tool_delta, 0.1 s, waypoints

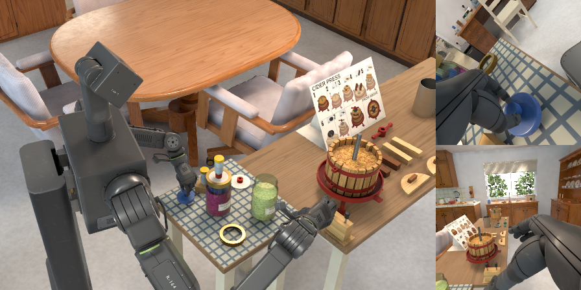R 258 1006 983, -8 62 78, 90 -29 32, 81, tips 13 -10 103, 18 89 104, 3 90 105, -11 90 102, -24 88 86. L -105 1386 1428, 3 100 5, -57 -2 82, 7, tips 13 -25 104, 13 -54 105, 5 -37 54, -8 -34 49, -18 -34 44. Base. Camera 1441, 1 63 78, 100 -1 0

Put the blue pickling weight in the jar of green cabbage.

R500500500500500500500 L467508409500500489493t501488497i501511497m500499499r500500499l500499499 B500500500
